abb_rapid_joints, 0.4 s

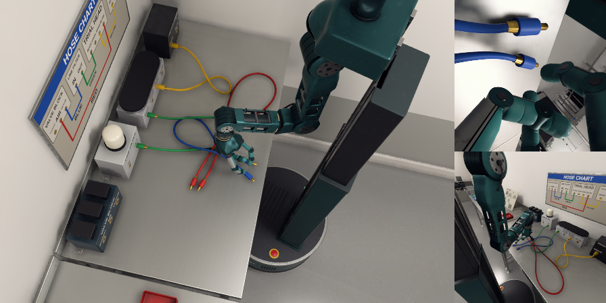R joints -37 -10 117 0 -107 -134, 177 158 54, -63 10 -77, -76 12 64, 32, tips 0 30 106, 19 11 152, -19 11 152. Torso joints 838. Base. Camera 5 755 1440, 16 -40 -90, -88 -47 5
MoveAbsJ [-37.1,-9.7,117.3,-0.2,-107.5,-133.7], vmax, fine, tool0;
g_MoveTo 32.4;
Set_thumb [0.0,30.0,106.1];
Set_index [18.8,10.8,152.3];
Set_middle [-19.0,10.9,152.2];
Set_torso [838.5];
Set_base [0.0,0.0,0.0];

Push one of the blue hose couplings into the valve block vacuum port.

MoveAbsJ [-37.5,-11.6,117.2,-1.9,-104.2,-129.8], vmax, fine, tool0;
g_MoveTo 32.1;
Set_thumb [0.0,29.9,106.2];
Set_index [18.6,10.5,151.7];
Set_middle [-18.8,11.0,152.3];
